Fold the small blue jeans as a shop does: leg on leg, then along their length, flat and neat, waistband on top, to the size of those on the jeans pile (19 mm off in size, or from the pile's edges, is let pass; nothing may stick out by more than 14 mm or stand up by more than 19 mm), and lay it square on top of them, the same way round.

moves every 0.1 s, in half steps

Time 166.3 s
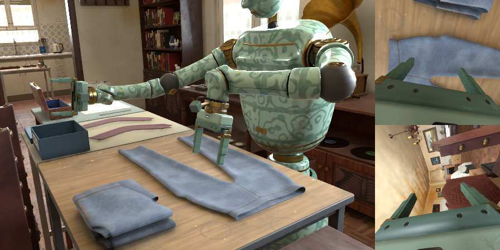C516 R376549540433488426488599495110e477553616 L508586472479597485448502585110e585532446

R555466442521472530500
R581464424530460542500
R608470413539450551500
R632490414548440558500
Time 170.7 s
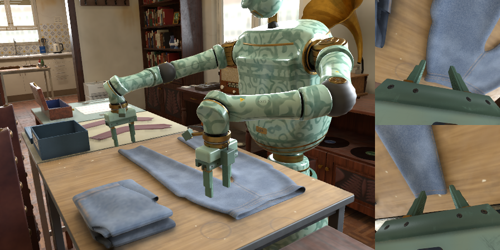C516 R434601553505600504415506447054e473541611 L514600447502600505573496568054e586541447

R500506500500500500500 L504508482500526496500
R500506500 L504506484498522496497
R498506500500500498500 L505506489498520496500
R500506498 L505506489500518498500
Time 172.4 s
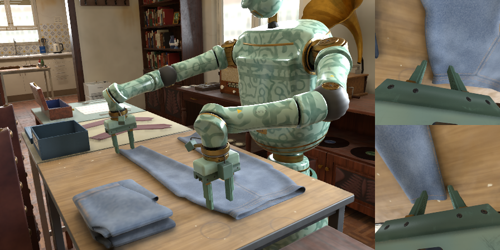C516 R434608553506600504415507448051e475544607 L515607443506600504585493552052e583545450

R502516500 L500514500
R500514500 L500512500
R500510500 L500510500
R500508502 L500506500
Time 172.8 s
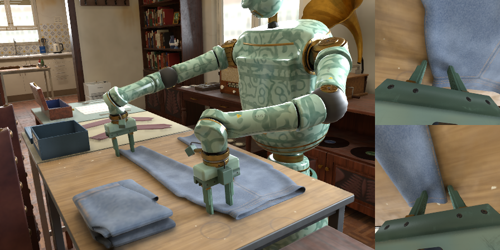C516 R434610552506600504415507448051e475546607 L514610443506600504585493552052e583546450

hold
hold
R500504502
R502502502500500500496 L500502500500500500494
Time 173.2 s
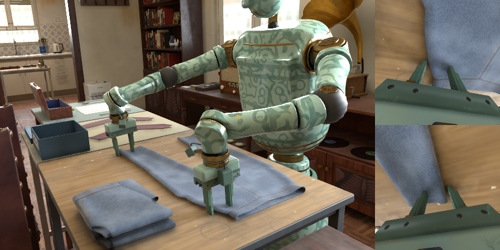C516 R434610552505600504415507447051e475546607 L514611443506600504585493552051e583547450

L502502500
R504502502500500498493 L504502502500500500489
R506502503 L504502502
R506502505502500500492 L506502503500500500482
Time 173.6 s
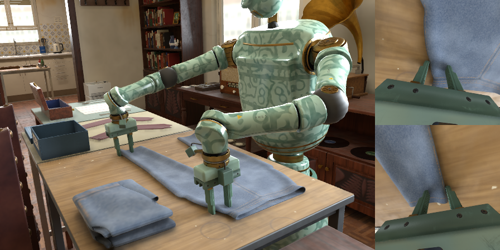C516 R434611553505600504415506448033e475546608 L515611443506600504585493552034e584547450

R508502505 L508502503
R506502505500500498494 L506500503500500500492
R506502505 L506500505
R506502505500500500494 L504502502500500500495
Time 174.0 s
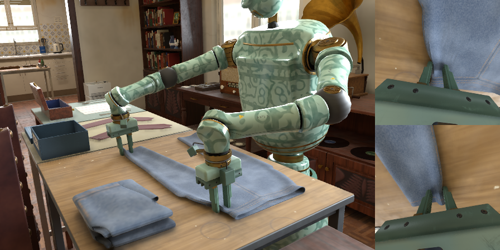C516 R435611553506600504415507448022e475546609 L516611444506600504585493552021e585547450

L506502503
R504502504500500500493 L506502503500500500492
R506502505 L506502503
R506502505500500500493 L504502502500500500493
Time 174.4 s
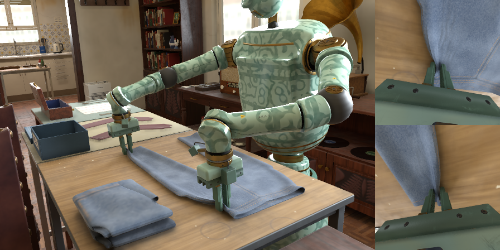C516 R436610554505600504415506448007e475546611 L517611444505600504585493552007e586547449

R506502505502500500493 L506502503500500498493
R506504505 L508504503
L506504503500500500500
hold
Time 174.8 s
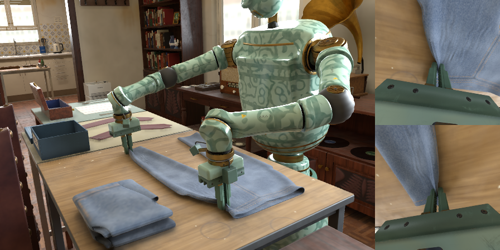C516 R437610554505600504415507448006e475546612 L517611445505600504585493552006e587547449

hold
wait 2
R502494504498500500500 L504496500
R506484505498500502500 L504488500498500500500
R508476505498500504500 L506480503496500502490
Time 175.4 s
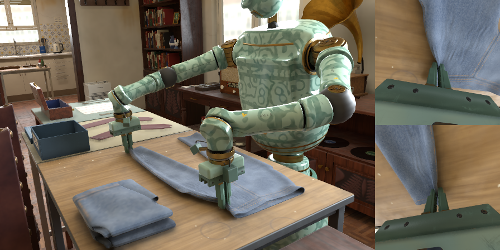C516 R437609555505600503415506448006e474546614 L518609445505600504585493552005e587546448

R509472507497500506500 L508474505496500504500
R511470507497500506500 L508472505497500506500
R515470510495500508500 L508470505497500506500
R519470512495500509495 L509468505495500508500
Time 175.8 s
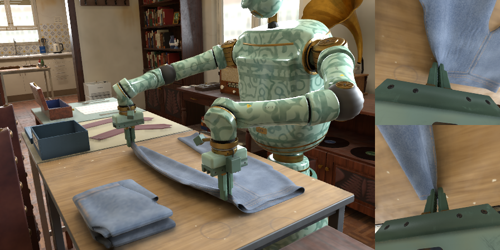C516 R440603556500600500415500447006e473543621 L519604446502600501585498553003e591544446

R521470514495500509500 L511466507495500509500
R523474515493500509500 L515468508495500509500
R525478515493500509500 L517472508493500509500
R526482517495500509500 L517474510493500511500
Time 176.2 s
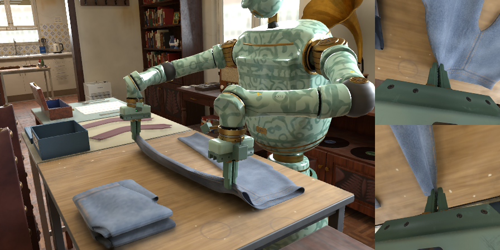C516 R445598559492600495415491448004e473542631 L522597448494600496585507552003e598541444

R526484517495500509500 L517476512493500511500
R524488517495500509500 L517480510495500509500
R525492515495500508500 L517482510495500509500
R523494513495500508500 L515484510495500509500
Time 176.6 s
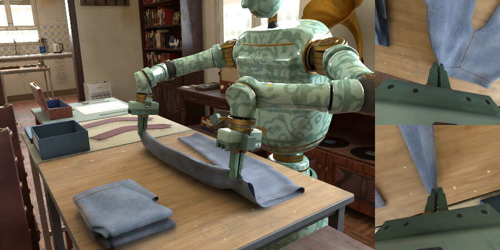C516 R450595563485599491416483448004e474541639 L525592450486599491584516552003e606539443

R519494512495500506500 L513486508495500508500
R511496507498500504500 L508492505
hold
hold
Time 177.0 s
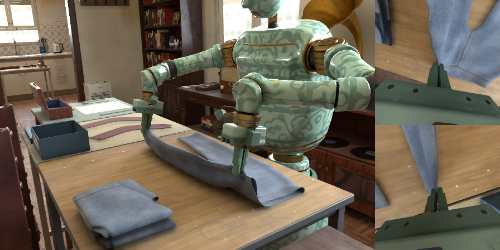C516 R453594564482598489417479449004e475541642 L527591451483598489583520552003e608539442

hold
L502498500
hold
R500500502
L502500498
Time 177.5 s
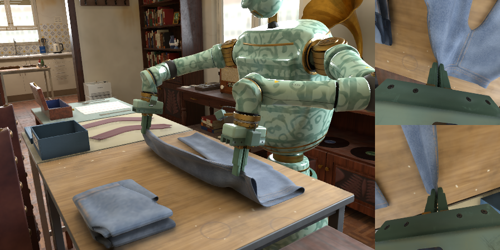C516 R453594564482598489417479449004e475541642 L527591451483598489583520552003e608539442

R500500502
L502498500
hold
hold
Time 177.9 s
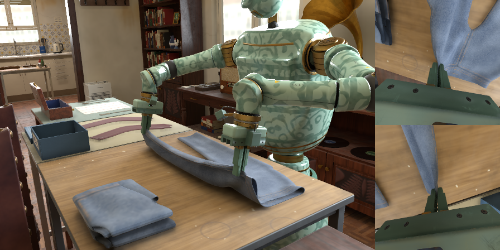C516 R453595564482598489417479449004e475541642 L527591451483598489583520552003e609539442

hold
hold
hold
B497500500
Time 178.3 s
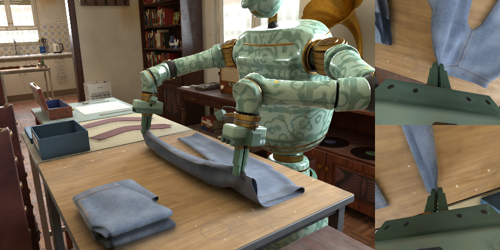C516 R453595564482598489417479449004e475541642 L527591451483598489583520552003e609539442

B487500500
B472500501
B458500501
B450500501
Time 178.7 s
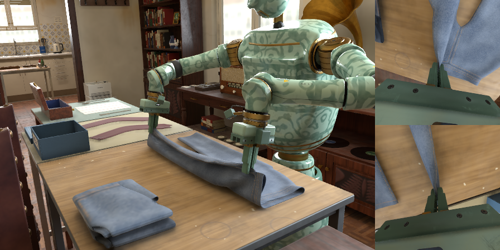C516 R462595570483598489417479449004e485541648 L536591456483598490583520552003e618539448

B449500500
B454500500
B464500501
B479500501
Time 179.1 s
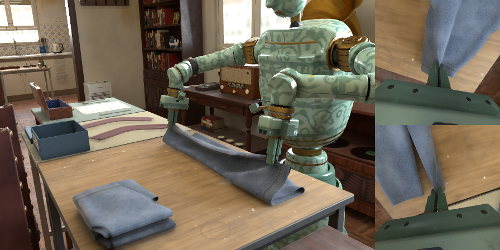C516 R479594580482598489417479449004e501541658 L554590467483598489583521552003e635539459

hold
hold
hold
hold
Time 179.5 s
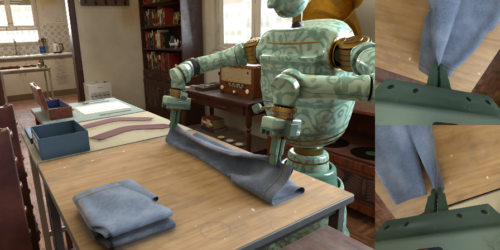C516 R480595581482598489417479448004e503541659 L555591468483598489583520552003e637539460

hold
hold
hold
hold
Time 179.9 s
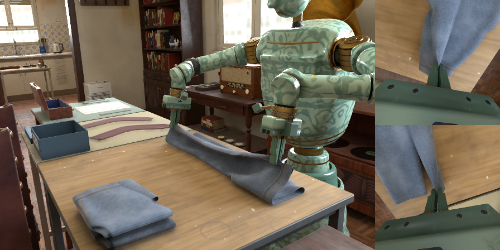C516 R481595581482598489417479448004e503541659 L555591468483598489583520552003e637539460

hold
R506498505497500506500 L504500502495500508500
R511498507492502513500 L506504505490502515500
R517498512490502517500 L509506507488502519500
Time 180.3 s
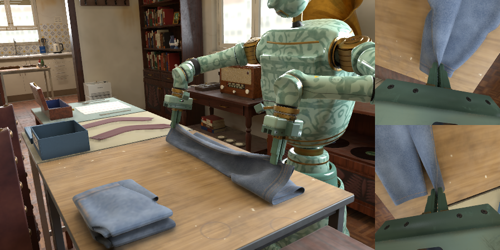C516 R482595582478597487418474450004e504541661 L556592468478596486582526551003e640539460

R519500514490500519500 L511506505488500521500
R521502514487500523500 L509510505485500523500
R523504515487500523500 L509510507485500523500
R522504517485500523500 L511510507485500525500
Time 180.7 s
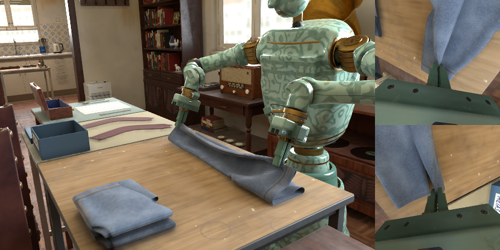C516 R486595584463590478423457453004e507543670 L558594469462590476576544547003e648541460

R522506517485500525500 L511512505485500525500
R525508515487500525500 L509514505485500523500
R525510515487500525500 L509516507485500523500
R520512516485500525500 L509514505485500523500
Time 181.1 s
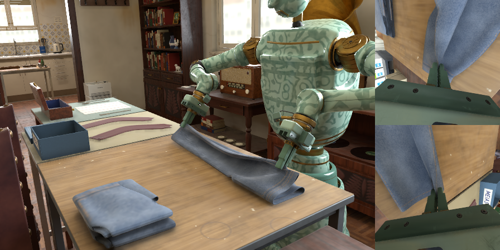C516 R491597588448579469432439459004e512546677 L560597471447578467567562541003e656542462

R520514516485500523500 L508514505485500523500
R521514514488500521500 L506514505488502521500
R519514512490500521500 L506514505488502519500
R515514512490500519500 L506514503488500517500
